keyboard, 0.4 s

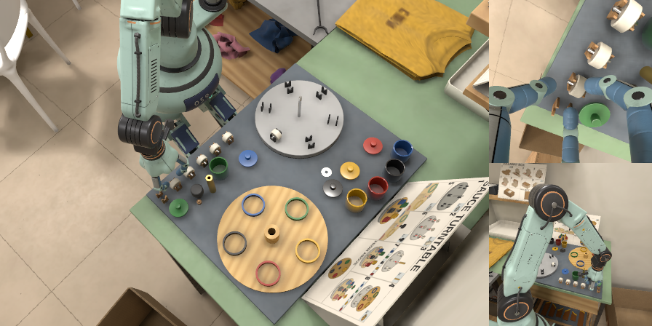R -272 1102 523, 3 100 4, 70 1 -71, 35, tips 0 -26 147, 22 13 147, -22 13 147. Base. Camera 1171, -6 89 45, 100 7 0

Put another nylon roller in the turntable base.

> f6
